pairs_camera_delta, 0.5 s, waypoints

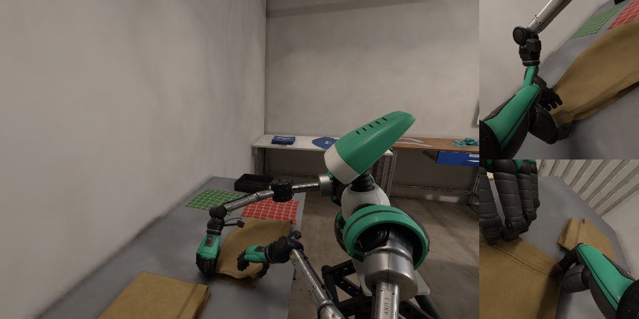R -101 427 898, 1 96 27, -29 26 -92, 0, tips 14 45 121, 16 59 126, 4 58 125, -12 52 122, -28 54 109. L 51 398 855, -15 90 41, 78 36 -52, 46, tips 15 -17 124, 21 -78 126, 4 -78 125, -12 -78 121, -28 -81 109. Base. Camera 681, -1 -96 -29

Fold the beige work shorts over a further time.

R: position x=-1 y=+4 z=+2 rotation rx=+0.1 ry=+0.0 rz=-0.1 thumb thumb_x=+5 thumb_y=+23 thumb_z=-12 index index_x=+3 index_y=-21 index_z=-8 middle middle_x=+1 middle_y=-9 middle_z=-4 ring ring_x=+0 ring_y=+0 ring_z=+0 little little_x=+0 little_y=+0 little_z=+0 | L: position x=-3 y=+24 z=+11 rotation rx=-0.2 ry=-0.4 rz=+0.3 grip=+1 thumb thumb_x=+0 thumb_y=+0 thumb_z=+0 index index_x=+0 index_y=+1 index_z=+0 middle middle_x=+0 middle_y=+0 middle_z=+0 ring ring_x=+0 ring_y=+0 ring_z=+0 little little_x=+0 little_y=-1 little_z=+0 | base forward=+0 left=+0 turn_left=+0.0
